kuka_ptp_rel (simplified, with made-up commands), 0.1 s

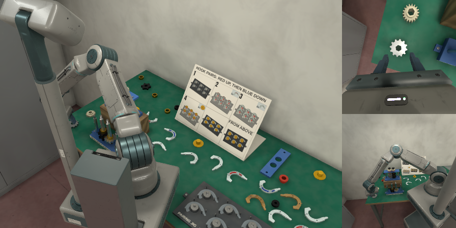R joints -36 60 43 93 -76 55 -62, 374 500 877, 34 -1 -94, -4 -100 -1, 57. Torso joints 589. Base. Camera -633 -353 1971, 72 23 -66, 30 -95 -1

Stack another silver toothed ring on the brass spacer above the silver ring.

PTP_REL {A1 -0.29, A2 0.61, A3 -0.43, A4 -0.27, A5 -0.43, A6 -0.35, A7 0.33}
